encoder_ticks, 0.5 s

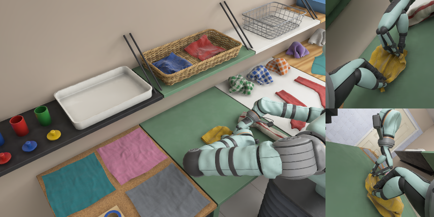R joints 30 23 -32 87 102 -66 -48, 440 -7 27, 4 42 -90, 7 90 43, 0, tips 13 30 105, 17 42 105, 3 39 106. L joints 59 42 -86 115 36 -88 119, 429 76 19, 7 -1 -100, -99 15 -7, 0, tips 12 -31 106, 17 -40 105, 4 -38 105. Torso joints 237. Base. Camera -146 796 1028, 64 -42 -65, -58 -81 -4
2386,2311,1682,3036,3211,1301,1505,0,13,30,105,17,42,105,3,39,106,2719,2528,1068,3355,2459,1048,3403,0,12,-31,106,17,-40,105,4,-38,105,237,0,0,2048

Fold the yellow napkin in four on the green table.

2386,2311,1682,3036,3211,1301,1504,0,14,47,99,16,32,101,4,33,103,2716,2534,1082,3369,2446,1020,3420,0,15,-56,95,16,-28,99,4,-31,101,237,0,0,2048
